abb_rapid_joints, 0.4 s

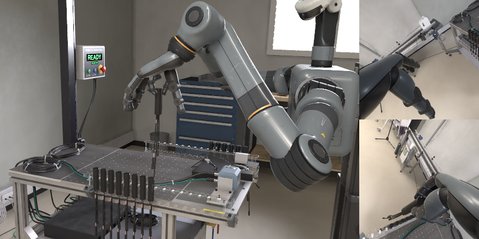R joints 70 45 -40 113 66 -86 37, 567 2 395, 3 3 -100, 80 60 4, 17, tips 17 29 123, 25 64 124, 6 62 124, -14 42 56. L joints 14 69 29 128 75 -105 30, 462 394 414, 0 0 -100, -100 0 0, 96, tips 17 13 122, 29 -106 123, 6 -107 125, -18 -107 121. Torso joints 713. Base. Camera 224 1211 570, 21 -95 -21, -97 -22 3
T_ROB_R: MoveAbsJ [70.4,44.6,-39.9,112.8,66.4,-85.8,37.2], vmax, fine, tool0;
T_ROB_R: g_MoveTo 17.3;
T_ROB_R: Set_thumb [16.8,29.2,122.9];
T_ROB_R: Set_index [25.0,63.6,124.4];
T_ROB_R: Set_middle [5.6,62.5,124.4];
T_ROB_R: Set_ring [-13.5,42.4,56.1];
T_ROB_L: MoveAbsJ [13.6,69.1,28.7,127.6,74.7,-104.9,29.6], vmax, fine, tool0;
T_ROB_L: g_MoveTo 96.0;
T_ROB_L: Set_thumb [16.8,12.6,122.0];
T_ROB_L: Set_index [29.1,-106.0,123.5];
T_ROB_L: Set_middle [5.6,-106.9,124.6];
T_ROB_L: Set_ring [-18.0,-107.0,121.0];
Set_torso [712.9];
Set_base [0.0,0.0,0.0];

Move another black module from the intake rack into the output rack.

T_ROB_R: MoveAbsJ [67.7,55.0,-33.5,119.2,67.1,-94.2,49.0], vmax, fine, tool0;
T_ROB_R: g_MoveTo 1.9;
T_ROB_R: Set_thumb [19.7,52.4,114.9];
T_ROB_R: Set_index [24.0,50.5,120.3];
T_ROB_R: Set_middle [5.6,50.5,119.3];
T_ROB_R: Set_ring [-13.4,42.5,56.0];
T_ROB_L: MoveAbsJ [13.5,69.0,28.7,127.7,74.7,-104.9,29.6], vmax, fine, tool0;
Set_base [-0.1,0.0,0.0];
